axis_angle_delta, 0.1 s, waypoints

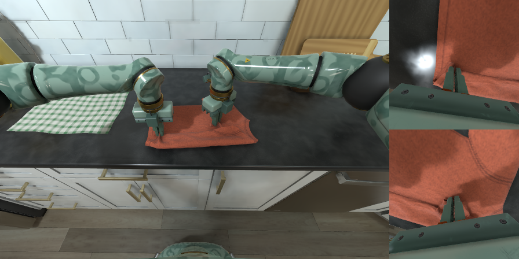R 533 -81 185, 0 -1 -100, 64 -76 1, 4. L 481 123 185, -1 1 -100, 4 -100 -1, 4. Base. Head 0 50. Camera 156 0 588, 64 0 -77, 0 -100 0

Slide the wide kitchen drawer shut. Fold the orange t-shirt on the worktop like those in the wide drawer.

right position: -0.6 -0.4 2.0; rotation: 0.35 -0.93 -0.11 0.2; gripper: 0.6
left position: -0.4 0.0 1.0; rotation: -0.95 0.31 -0.01 0.6; gripper: 0.6
base: -0.1 0.1 0.0
head: 0.0 -0.5
